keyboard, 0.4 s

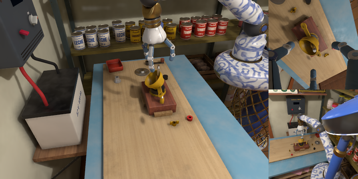R 76 366 682, 12 99 2, 61 -6 -79, 103, tips 0 -60 147, 51 30 146, -52 30 147. Base. Camera 593, -3 60 80, 100 5 0

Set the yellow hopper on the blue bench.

> a9 f26 s2 i1 l4
